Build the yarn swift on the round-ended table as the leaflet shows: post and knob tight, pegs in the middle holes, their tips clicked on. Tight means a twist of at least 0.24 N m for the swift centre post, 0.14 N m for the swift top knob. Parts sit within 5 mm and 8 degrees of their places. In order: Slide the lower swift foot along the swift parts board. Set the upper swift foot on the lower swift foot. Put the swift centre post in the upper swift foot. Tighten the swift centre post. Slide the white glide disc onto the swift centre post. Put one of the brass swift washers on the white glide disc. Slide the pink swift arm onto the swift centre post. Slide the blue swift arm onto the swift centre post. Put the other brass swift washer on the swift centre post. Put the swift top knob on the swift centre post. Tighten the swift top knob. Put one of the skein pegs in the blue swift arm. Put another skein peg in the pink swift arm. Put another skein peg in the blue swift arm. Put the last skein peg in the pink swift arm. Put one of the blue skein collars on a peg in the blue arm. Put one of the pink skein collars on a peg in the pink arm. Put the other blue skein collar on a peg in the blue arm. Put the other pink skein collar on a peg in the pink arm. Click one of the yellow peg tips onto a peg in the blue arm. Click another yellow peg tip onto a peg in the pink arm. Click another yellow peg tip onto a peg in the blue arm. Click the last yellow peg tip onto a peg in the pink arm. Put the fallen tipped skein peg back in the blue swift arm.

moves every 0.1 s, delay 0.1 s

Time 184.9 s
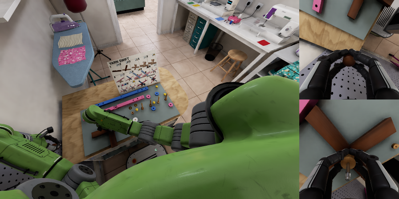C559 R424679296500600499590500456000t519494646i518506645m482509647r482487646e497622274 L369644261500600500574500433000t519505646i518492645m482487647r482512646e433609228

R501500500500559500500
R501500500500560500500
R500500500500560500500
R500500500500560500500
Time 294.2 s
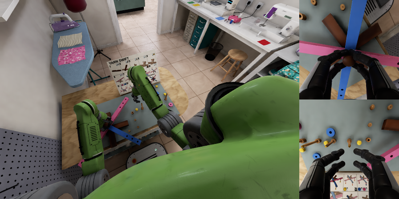C559 R479655344500600500410500456022t518481647i518519646m482519646r482481646e522615283 L423665296500600500452500412000t519505645i518492645m482488646r482512646e446615224

L500499499500558500500e500497499
L500499499500558500500
L499499499500559500500e500501501
L499499499500559500500
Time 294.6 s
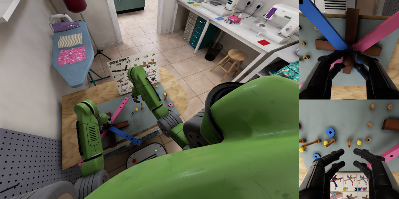C559 R479654344500600500410500456022t518481647i518519646m482519646r482481646e522615283 L423664296500600500402500478000t519505645i518492645m482488646r482512646e446613223

L499499500500559500500e499500502
L500499500500559500500
Re500499500 L500499500500559500500e499501502
Re500497500 L500499500500558500500e499503503
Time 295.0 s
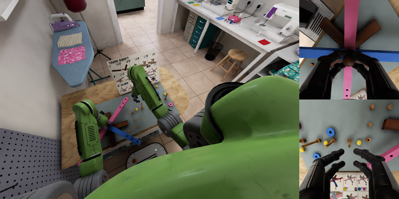C559 R479653344500600500410500456022t518481647i518519646m482519646r482481646e522614284 L423663296501600500419501559000t519505645i518492645m482488646r482512646e446612224

L500499500500558500500
L500499500500559501500
L500499500501559501500
L500499500501558500500
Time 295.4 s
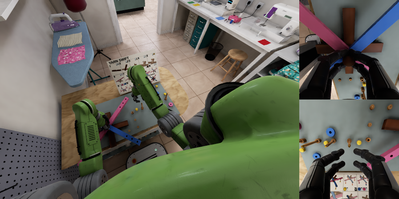C559 R479653344500600500410500456022t518481647i518519646m482519646r482481646e522614283 L423663296501600500491500600000t519505645i518492645m482488646r482512646e446610224

L500499500500558500500
L501499501500559501500
L501499500501559501500
L501499500501559500500
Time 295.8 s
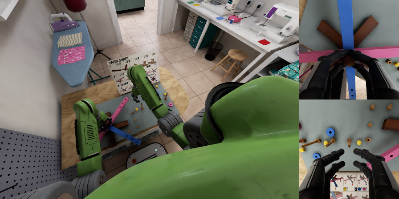C559 R479653344500600500410500456022t518481647i518519646m482519646r482481646e522614283 L423663297500600499568500573000t519505645i518492645m482488646r482512646e446607224

L501499500501559500500
L501499500500558500500
L501499500500556500500
L501499500501537500500
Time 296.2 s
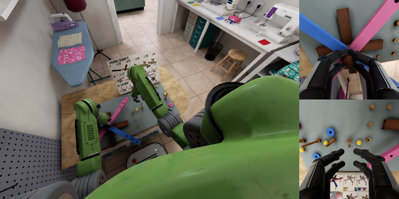C559 R479653344500600500410500456022t518481647i518519646m482519646r482481646e522614283 L423663297500600499600500498000t519505645i518492645m482488646r482512646e446607224

L501499499501515500500
hold
hold
L501499500500500500500r500487495e500504501
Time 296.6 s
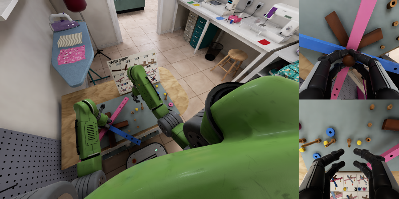C559 R479653344500600500410500456022t518481647i518519646m482519646r482481646e522614283 L423663297500600500599500485000t519505645i518492645m482488646r482512646e446607224

Re500500501 Lt499499499i500505498m500509497r500491497e499506502
Lt499507501i500497500m500501499r500499499
L501499499500496500500t499513501i500491501m500494500r500505500
L501499499501476500500t499513501i500490501m500493500r500506500
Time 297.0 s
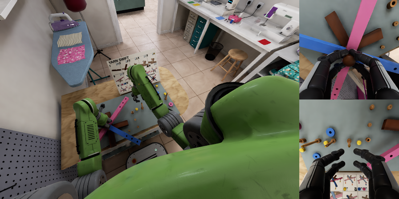C559 R479652344500600500410500456022t518481647i518519646m482519646r482481646e522613283 L423662297500600499599500487006t519511646i518489645m482486646r482514646e446607224

L500499499501454500500t499510501i500490502m500494500r500506501
L500499499500442500500t500503500i500495501r500503500
L500499499500440500500i500499500m500499500r500501500
L501500499500440500500t500499500i500501500m500501500
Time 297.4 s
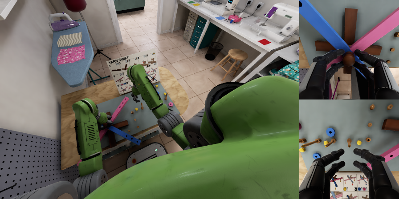C559 R479652344500600500410500456022t518481647i518519646m482519646r482481646e522613283 L423662297500600500582500558023t518520646i518480646m482481646r482519646e446612224

L501500499500441500500
L501499499500441500500
L501499499500440500500t500499500
L501499500500440500500
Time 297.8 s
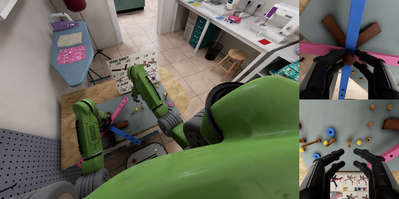C559 R479652344500600500410500456022t518481647i518519646m482519646r482481646e522613283 L423662296500600500509500600022t518519646i518481646m482482646r482519646e446617225

L500500500500440500500
L500500499500440500500
L500499499500441499500
L501499499500441499500e499502503
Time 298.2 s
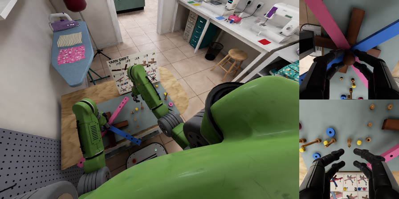C559 R479652344500600500410500456022t518481647i518519646m482519646r482481646e522613283 L423662296500600501430500571021t518518646i518481646m482482646r482519646e445621226

L501499499499440500500
L501500499499440500500e500500501
L500500500500440500500e500500500
L500499499500440500500e500499500
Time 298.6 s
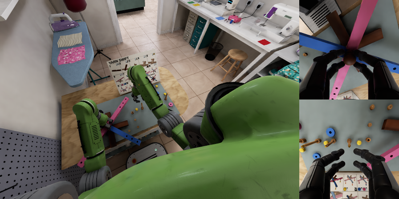C559 R479653344500600500410500456022t518481647i518519646m482519646r482481646e522613283 L423663297500600500400500492021t518518646i518481646m482482646r482519646e445622226

L500499499500440500500e500500500
L500499499500440500500e500500500
L500499500500441500500e500499500
L501499500500441500500e500500501
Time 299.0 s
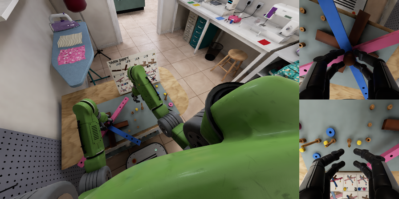C559 R479654344500600500410500456022t518481647i518519646m482519646r482481646e522613283 L423663296500600500441500419021t518518646i518481646m482482646r482519646e445622226

L501499499500440500500e500501500
L500499499500440500500e500501500
L500499499501440500500e500499500
L500499499501440500500
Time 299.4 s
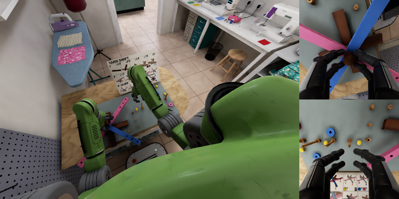C559 R479653344500600500410500456022t518481647i518519646m482519646r482481646e522613283 L423662296500600500524500403021t518518646i518481646m482482646r482519646e445622226

L501499499500440500500
L500500500500440500500
L500500500500444500500e499508504
L501499499500465500500
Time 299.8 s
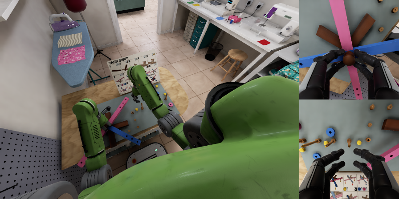C559 R479653344500600500410500456022t518481647i518519646m482519646r482481646e522613283 L423662297500600500589500454021t518518646i518481646m482482646r482519646e445626228

L501499499500487500500
hold
L500500499500500500500
Lt500498500i500502500m500502500r500498500
Lt500496500i500505500m500504500r500496500
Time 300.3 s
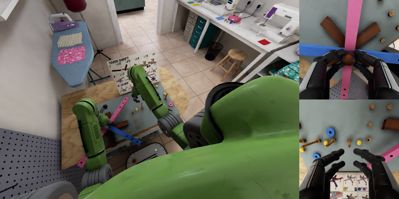C559 R479653344500600500410500456022t518481647i518519646m482519646r482481646e522613283 L423662296500600500594500465020t518518646i518482646m482482646r482519646e445626228

Lt500496500m500504500
Lt500496500i500505500m500504500r500496500
Lt500496500i500505500m500505500r500496500
Lt500496500i500505500m500499500r500496500
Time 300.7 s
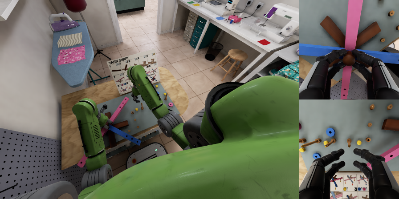C559 R479653344500600500410500456022t518481647i518519646m482519646r482481646e522613283 L423662296500600500594500465009t518513646i518487647m482486647r482515647e445626228

L501499499500504500500t500496500i500505500r500501500
L501499499500524500500t500501500i500503500r500501500
L501500499500546500500t500498499i500506497m500508498r500494498
L501500498500557500500t500494497i500510495m500513496r500488496
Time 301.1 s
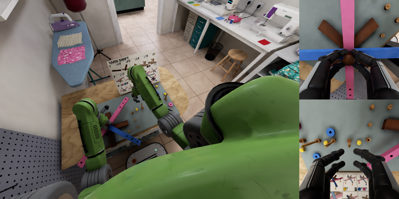C559 R479653344500600500410500456022t518481647i518519646m482519646r482481646e522613283 L423662296500600500577500436006t518511646i518490647m482485646r482515647e445625227

L500500498501560500500t500491496i500513493m500515494r500485494
L500500498501560500500m500513495
L501499498500560500500i500512494r500488495
L501499498500559501500i500512496
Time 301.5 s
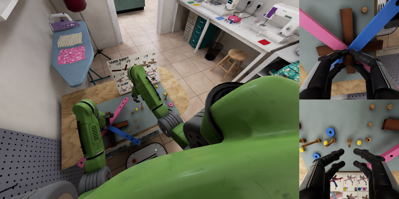C559 R479653344500600500410500456022t518481647i518519646m482519646r482481646e522613283 L423663296500600500501500400001t519508645i518491646m482489646r482511646e446621225

L500499498500559500500
L500499498500560500500i500512495
L499499498500560500500
L499499498500559501500
